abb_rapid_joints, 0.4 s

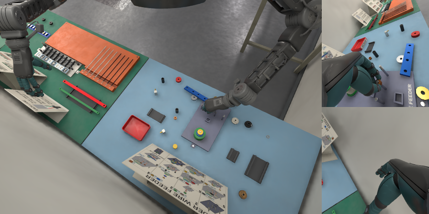R joints -30 59 47 129 66 -80 14, 405 -467 411, 0 0 -100, 100 0 0, 96, tips 15 -12 123, 21 106 124, 4 106 125, -13 107 122. L joints 27 59 -67 100 93 -43 -65, 365 207 72, -5 -2 -100, -9 100 -2, 6, tips 14 -35 124, 25 -58 126, 6 -54 124, -10 -43 56. Torso joints 525. Base. Camera 751 64 974, -40 -12 -91, -6 99 -10
T_ROB_R: MoveAbsJ [-30.4,59.1,47.1,128.5,66.4,-79.7,14.1], vmax, fine, tool0;
T_ROB_R: g_MoveTo 96.0;
T_ROB_R: Set_thumb [14.9,-12.0,123.1];
T_ROB_R: Set_index [21.1,105.6,124.2];
T_ROB_R: Set_middle [3.9,106.3,125.3];
T_ROB_R: Set_ring [-12.5,106.7,121.6];
T_ROB_L: MoveAbsJ [26.9,58.9,-66.8,100.3,92.5,-42.6,-65.1], vmax, fine, tool0;
T_ROB_L: g_MoveTo 6.1;
T_ROB_L: Set_thumb [14.4,-35.0,124.3];
T_ROB_L: Set_index [24.7,-58.0,126.1];
T_ROB_L: Set_middle [6.4,-54.1,124.0];
T_ROB_L: Set_ring [-10.0,-43.1,56.3];
Set_torso [525.5];
Set_base [0.0,0.0,0.0];

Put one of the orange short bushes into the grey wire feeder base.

T_ROB_L: MoveAbsJ [26.3,57.8,-66.9,98.3,92.8,-42.2,-66.6], vmax, fine, tool0;
T_ROB_L: g_MoveTo 0.0;
T_ROB_L: Set_thumb [16.9,-42.9,122.3];
T_ROB_L: Set_index [22.7,-49.0,123.0];
T_ROB_L: Set_middle [6.3,-54.0,125.0];
T_ROB_L: Set_ring [-10.0,-42.5,56.0];
